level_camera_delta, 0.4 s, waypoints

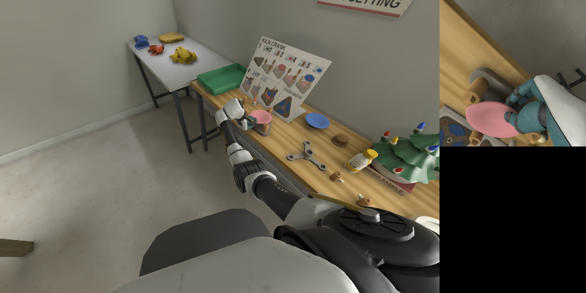R 191 561 614, 72 28 64, -20 96 -19, 0, tips 16 40 124, 25 53 125, 8 53 126, -10 43 55, -22 41 51. Base. Camera 615, 0 79 61, 100 0 0

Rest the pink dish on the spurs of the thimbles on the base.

R499501500489501511500t500524489i496490495m497488494r500499500l501500501
